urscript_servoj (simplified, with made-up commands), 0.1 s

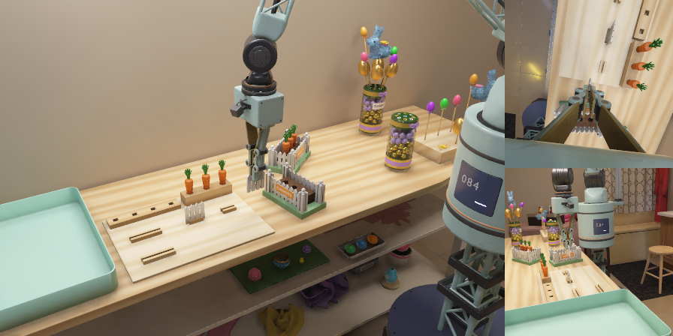R joints 31 44 118 0 16 -35, 612 -355 896, 3 -2 -100, 6 -100 2, 3. Torso joints 203. Base. Camera 1193 645 1543, -43 -76 -48, -87 50 0
servoj([0.5476, 0.7674, 2.0619, 0.0023, 0.2810, -0.6095])
rq_move(250)
set_torso([0.203])
set_base([0.000, 0.000, 0.0000])

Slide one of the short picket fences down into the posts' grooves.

servoj([0.5517, 0.7150, 2.1618, 0.0026, 0.2594, -0.6488])
rq_move(255)
set_base([0.000, 0.000, -0.0001])
